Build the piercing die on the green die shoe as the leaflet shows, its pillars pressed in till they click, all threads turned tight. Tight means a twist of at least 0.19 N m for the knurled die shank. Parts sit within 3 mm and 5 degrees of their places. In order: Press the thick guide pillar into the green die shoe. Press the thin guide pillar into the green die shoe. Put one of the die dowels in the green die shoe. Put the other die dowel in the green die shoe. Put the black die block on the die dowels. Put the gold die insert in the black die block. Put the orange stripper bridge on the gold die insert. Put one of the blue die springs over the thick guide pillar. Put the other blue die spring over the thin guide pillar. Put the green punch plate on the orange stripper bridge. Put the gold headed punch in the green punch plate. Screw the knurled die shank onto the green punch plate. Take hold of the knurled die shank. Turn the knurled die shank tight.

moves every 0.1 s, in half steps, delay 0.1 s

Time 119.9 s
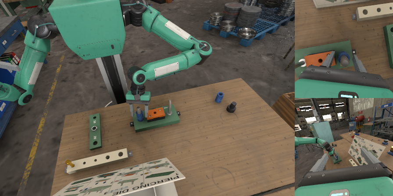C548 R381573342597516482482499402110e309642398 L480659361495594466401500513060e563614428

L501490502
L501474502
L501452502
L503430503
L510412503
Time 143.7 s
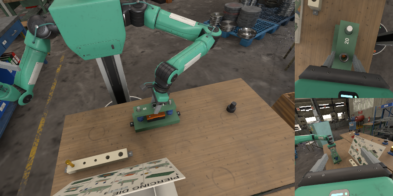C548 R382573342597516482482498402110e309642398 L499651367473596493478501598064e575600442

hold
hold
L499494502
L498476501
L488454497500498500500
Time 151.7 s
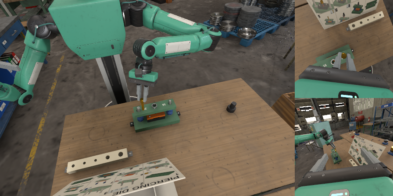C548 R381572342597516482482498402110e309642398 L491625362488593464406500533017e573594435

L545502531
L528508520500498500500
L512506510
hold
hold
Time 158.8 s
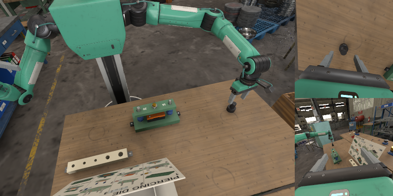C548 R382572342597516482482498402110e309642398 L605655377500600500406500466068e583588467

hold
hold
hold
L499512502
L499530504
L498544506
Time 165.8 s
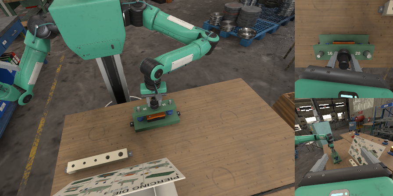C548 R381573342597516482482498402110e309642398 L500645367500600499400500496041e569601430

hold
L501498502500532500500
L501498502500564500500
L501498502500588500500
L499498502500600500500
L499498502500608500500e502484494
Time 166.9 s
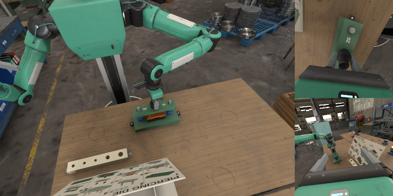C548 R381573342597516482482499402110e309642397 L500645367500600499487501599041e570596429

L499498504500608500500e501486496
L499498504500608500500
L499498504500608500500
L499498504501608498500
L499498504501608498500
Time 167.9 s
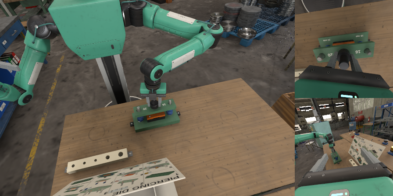C548 R381573342597516482482499402110e309642398 L500645367500600499594499466041e571591429

L501498504501546498500
hold
hold
L501498502500500500500
hold
hold
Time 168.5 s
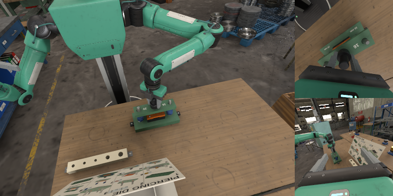C548 R381573342597516482482499402110e309642398 L500645367500600499585499447041e571590428

L501500504500498500513
hold
hold
hold
L502498501500494500500
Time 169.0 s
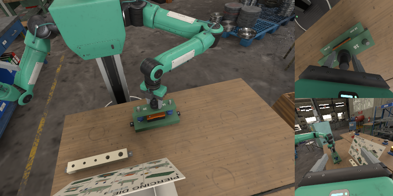C548 R381573342597516482482498402110e309642398 L500646368500600499585499448054e571591429

L502498501500468500500
L499498502500436500500
L499500502500410500500
L499500502500396500500e497506497
L499500502500388500500
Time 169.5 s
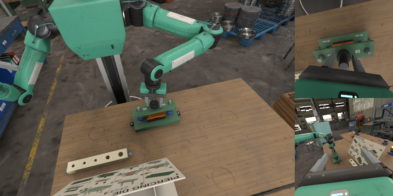C548 R381573342597516482482498402110e309642398 L500646367500600499600500506054e571592429

L499498502500386500500
L501498504500386500500
L501498502498388499500
L499498502498388499500
L499498502500388500500
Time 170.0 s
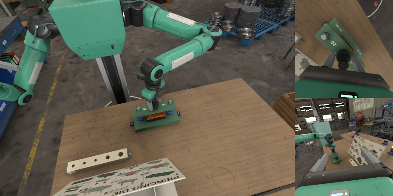C548 R381573342597516482482499402110e309642398 L500646367501600499536501593054e570595429

L499498502500386500500e497506497
L499500502500386500500
L499498502498386499500
L499498502498386499500
L499498502500388500500
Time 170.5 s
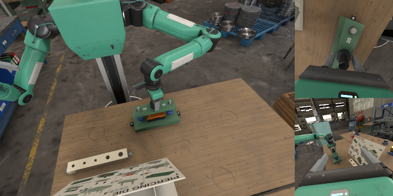C548 R381573342597516482482499402110e309642398 L500646367501600499438501578054e569597429

L499500502500388500500
L501500502498388499500
L501498502498386499500e499508502
L501498502500386500500
L499498502500386500500
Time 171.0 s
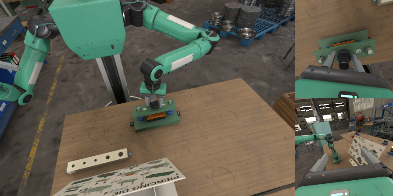C548 R381573342597516482482498402110e309642398 L500646367501600500401501486054e569601430

L499498502498388499500
L499498502498386499500
L499498502500386500500
L499500502500386500500
L499500502500388500500
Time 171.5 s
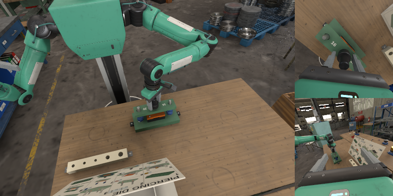C548 R381573342597516482482498402110e309642398 L500646367501600499462500408054e568605430

L499498502498390499500
L501498502500400500500e496508499
L501498502500418500500
L501498502500452500500
hold
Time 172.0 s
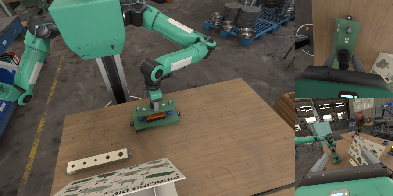C548 R381573342597516482482498402110e309642398 L500646367501600500529499404054e567608430

hold
hold
L499498502500500500484
hold
hold
hold
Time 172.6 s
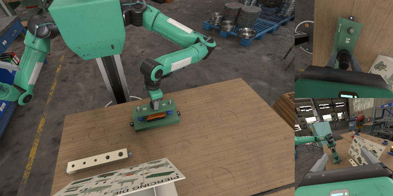C548 R381573342597516482482499402110e309642398 L500646367501600500530500405042e567608430

L499500502500518500500
L499500502500548500500
L499500502500578500500
L499500502500598500500
L499500502500608500500
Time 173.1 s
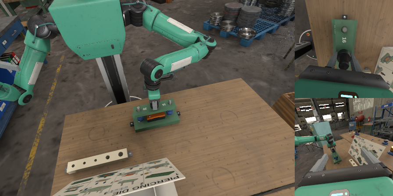C548 R381573342597516482482498402110e309642398 L500646367501600499489500401042e567606430

L499500504500612500500
L499500504500612500500
L499500504500614500500
L501500504500614500500
L501500504502612501500e505482497
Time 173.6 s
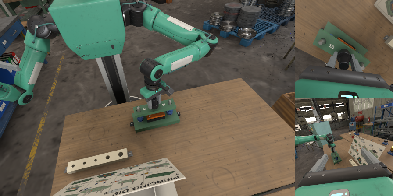C548 R381573342597516482482499402110e309642398 L500646367501600499405500468042e568602430

L501500504502612501500
L501500504500612500500
L501500504500614500500
L501500504500614500500
L501500504501612498500
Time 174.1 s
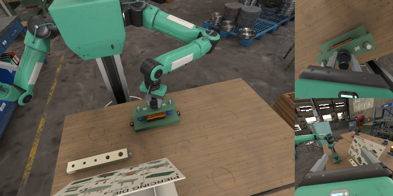C548 R381573342597516482482499402110e309642398 L500646367500600499418501557042e569599430

L501500502501612498500
L501500502500614500500e501486496
L501500502500612500500
L501500502500612500500
L501500502501612498500
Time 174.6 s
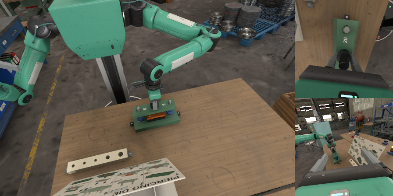C548 R381573342597516482482498402110e309642398 L500646367500600499516501599042e570595429

L501500502501614498500
L501500502500614500500
L501500502500614500500e501484496
L501500502500612500500
L501500502501612498500
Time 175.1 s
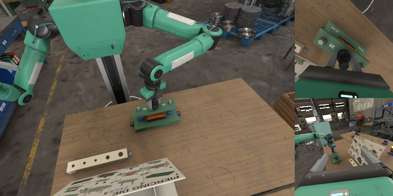C548 R381573342597516482482498402110e309642398 L500646367500600499593500536042e571592429

L501500502501614498500
L501500502501606498500
L501500502501592498500
L501500502501564498500
L501500502500530500500
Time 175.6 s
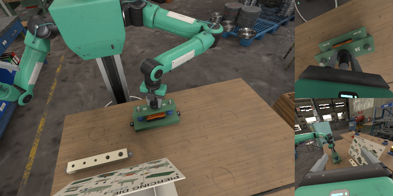C548 R381573342597516482482499402110e309642398 L500646367500600499590499456042e571591429

hold
L499500502500502500500
hold
hold
L499500502500500500512
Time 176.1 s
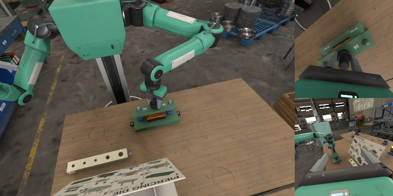C548 R381573342597516482482498402110e309642398 L500646367500600499586499449042e571591429

hold
hold
hold
L501498502500482500500
L501498502500452500500
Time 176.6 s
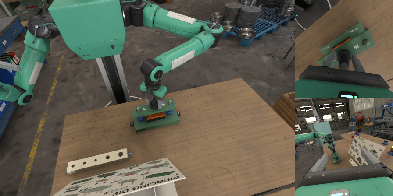C548 R381573342597516482482499402110e309642398 L500646367500600499588500453054e571591429

L499498502500422500500
L499498502500402500500e497504497
L499498502500390500500
L499498502498388499500
L499498502498388499500
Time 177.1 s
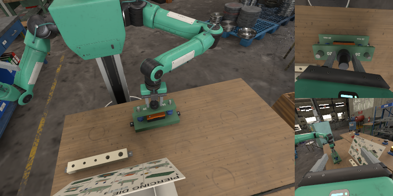C548 R381573342597516482482499402110e309642398 L500646367500600499593500538054e570592429

L501498502500386500500
L501500502500386500500
L499500502500388500500
L499498502498388499500e497506497
L499498502500388500500
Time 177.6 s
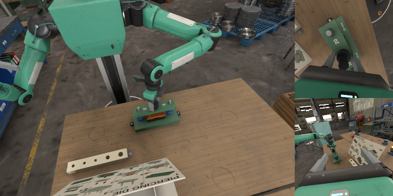C548 R381573342597516482482499402110e309642398 L500646367501600499525500597054e570595429

L499498502500388500500
L499498502500388500500
L499498502498386499500
L499498502498386499500
L501500504498388499500
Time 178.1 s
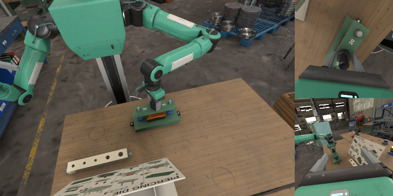C548 R381573342597516482482499402110e309642398 L500646367501600499429501571054e569599429

L501500502498388499500
L499498502500388500500e498508499
L499498502500386500500
L499498502500386500500
L499498502498388499500
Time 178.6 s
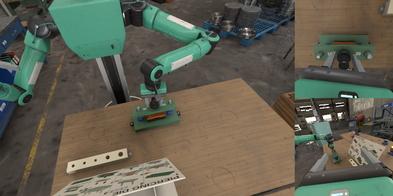C548 R381573342597516482482499402110e309642398 L500646367501600500406500466054e568602430

L501498502498388499500
L501498502500388500500
L499500502500386500500
L499500502500386500500
L499498502500396500500
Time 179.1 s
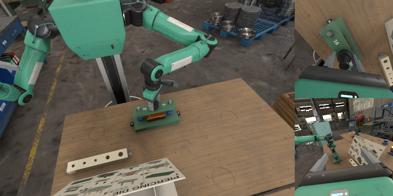C548 R381573342597516482482499402110e309642398 L500646367500600499482500402054e567606430

L499498502500408500500e498508499
L499498502498434499500
L501500502498470499500
L499498502500492500500
L499498502
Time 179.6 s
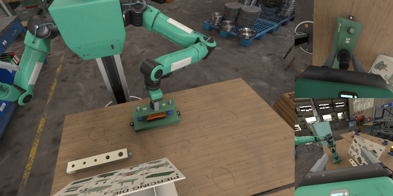C548 R381573342597516482482498402110e309642398 L500646367501600499530499405054e567608430

hold
L501500502500502500484
hold
L501498502500500500500
hold
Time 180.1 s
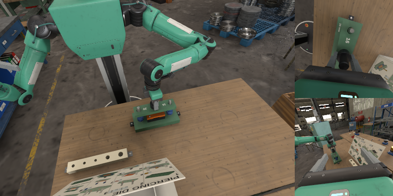C548 R381573342597516482482499402110e309642398 L500646367501600499529499404041e567608430

L499498502500516500500
L499498502500548500500
L499498502500578500500
L499498502500600500500
L499498502500610500500
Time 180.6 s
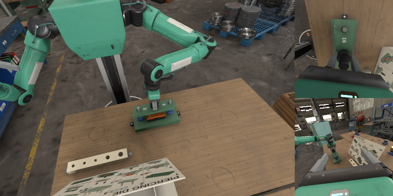C548 R381573342597516482482498402110e309642398 L500646367501600499489499401041e567606430

L501498504500612500500
L501498504500612500500
L501498504500614500500
L501498504500614500500
L501498504500612500500e505480497
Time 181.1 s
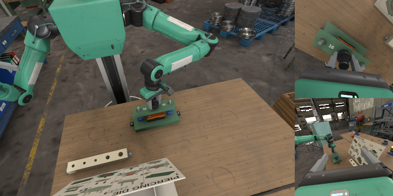C548 R381573342597516482482499402110e309642398 L500646367500600499409500458041e569602430

L501498502501612498500
L501498502501614498500
L501498504501614498500
L501498504501614498500
L501498502501612498500
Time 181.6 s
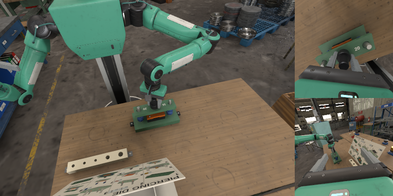C548 R381573342597516482482499402110e309642398 L500646367500600499424501565042e569598430

L501498502500612500500
L501498502500614500500
L501498502500614500500
L501498502500612500500e500484494
L501498502500612500500
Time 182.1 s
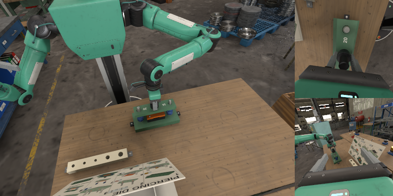C548 R381573342597516482482498402110e309642398 L500646367500600499517501599041e570595429

L501498502500612500500
L501498502500612500500
L501498502500612500500
L501498502500614500500
L501498502500614500500e501486496
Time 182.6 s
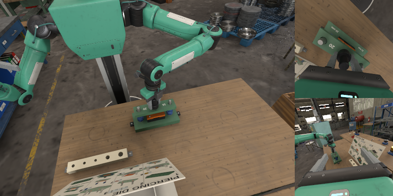C548 R381573342597516482482499402110e309642398 L500646367500600499593500536041e570593429

L501498502500612500500
L501498502500604500500
L501498502500592500500
L501498502500566500500
L501498502500532500500
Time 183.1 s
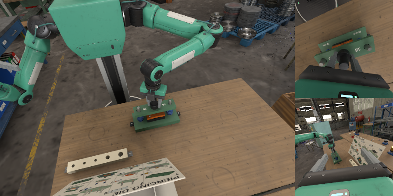C548 R381573342597516482482499402110e309642397 L500646367500600499588500453041e571591429

hold
hold
L501498502500500500512
hold
hold
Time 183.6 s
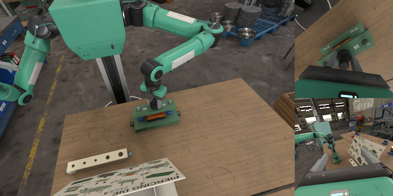C548 R381573342597516482482498402110e309642397 L500646367500600499586499449053e571590429

hold
L499498502500494500500
L499498502500468500500
L499500502500436500500
L499500502498410499500
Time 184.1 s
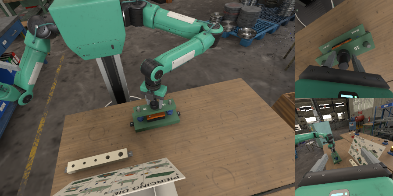C548 R381573342597516482482499402110e309642397 L500646367500600500596500471053e571591429

L499498502498396499500e497504497
L499498504500390500500
L499498502500388500500
L499500502500388500500
L499498502500388500500
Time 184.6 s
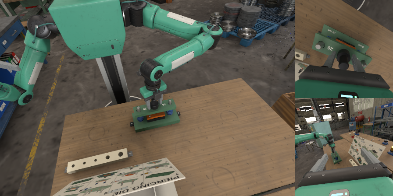C548 R381573342597516482482499402110e309642398 L500646367501600500570500572053e570593429

L499498502498386499500
L499498502498386499500
L499498502499388502500
L499500502499388502500e498506499
L501500502500388500500
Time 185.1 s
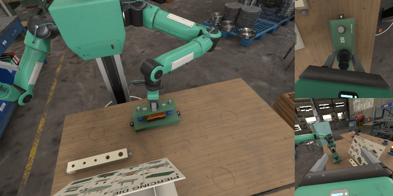C548 R381573342597516482482498402110e309642398 L500646367500600499474501597053e570596429

L501498502498386499500
L499498502498388499500
L499498502500388500500
L499498502500388500500
L499498502500386500500
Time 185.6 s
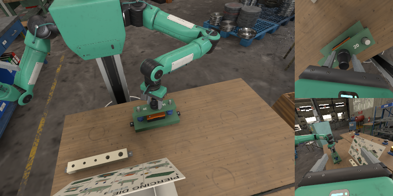C548 R381573342597516482482499402110e309642397 L500646367500600499404501527053e569600430

L499498502500388500500
L501500502500388500500
L501498502498388499500
L499498502500386500500e496510499
L499498502500386500500
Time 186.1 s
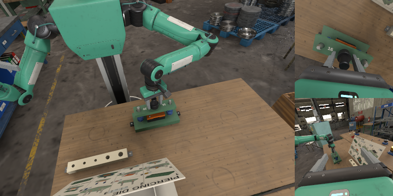C548 R381573342597516482482498402110e309642397 L500646367500600499421500439053e568603430

L499500502500388500500
L499500502500388500500
L499498502500390500500
L499498502500400500500
L501498502500420500500
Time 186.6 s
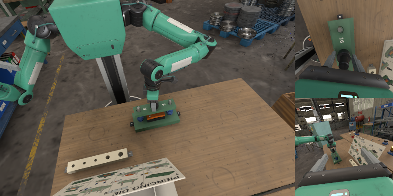C548 R381573342597516482482499402110e309642398 L500646367500600499516499401053e567607430

L501498502500452500500
hold
hold
hold
L499498502498500499484
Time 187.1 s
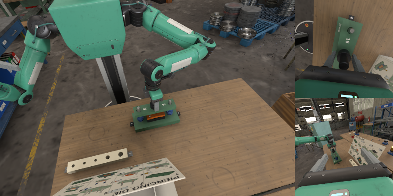C548 R381573342597516482482499402110e309642398 L500646367500600500529500404053e567608431

hold
hold
L499498502500500500500
L499498502500518500500
L499500502500548500500
L501500502500578500500
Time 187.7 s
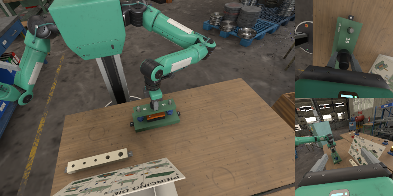C548 R382573342597516482482498402110e309642397 L500646367500600499514499401042e567608431

L501500502500598500500e505482497
L501500502501608498500
L501500502501612498500
L499500504500612500500
L499500504500612500500
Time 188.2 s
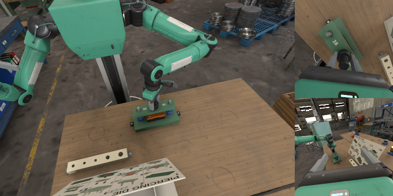C548 R381573342597516482482499402110e309642398 L500646367500600499426500432042e568604430

L501500504500612500500
L501500504500614500500e502480494
L501500504501614498500
L501500504501612498500
L501500502501612498500
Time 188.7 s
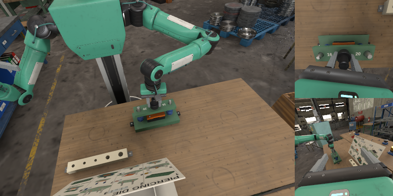C548 R381573342597516482482499402110e309642398 L500646367500600499402500518042e569599430

L501500502501614498500
L501500502501612498500
L501500502501612498500
L501500502500612500500
L501500502500612500500
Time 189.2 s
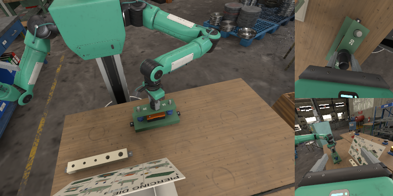C548 R381573342597516482482499402110e309642398 L500646367501600499465501594042e570597429

L501500502500614500500e501486496
L501500502500612500500
L501500502500612500500
L501500502500612500500
L501500502500614500500
